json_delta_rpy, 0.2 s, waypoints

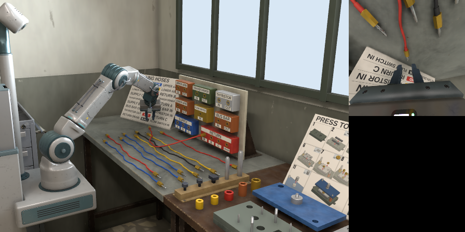R 662 355 67, 22 48 -85, -91 41 0, 26. Base. Camera -266 -1459 611, 50 83 -25, 86 -51 0

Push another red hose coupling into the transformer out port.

{"arm": {"position": {"x": -1.1, "y": 3.7, "z": -7.0}, "rotation": {"roll": 0.1, "pitch": -0.1, "yaw": -0.2}}}
